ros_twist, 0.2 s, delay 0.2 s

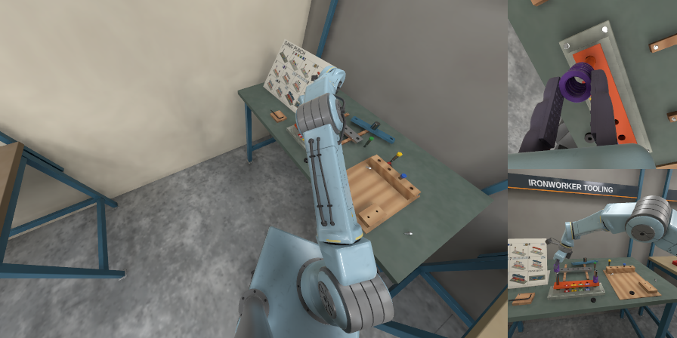R 767 217 169, 33 26 -91, 63 -78 0, 26. Camera 5 210 700, 51 20 -84, 36 -93 0

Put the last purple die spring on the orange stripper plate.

twist: {linear: {x: -0.002, y: 0.001, z: -0.071}, angular: {x: 0.00, y: 0.00, z: 0.00}}
gripper: {position: 0.001}
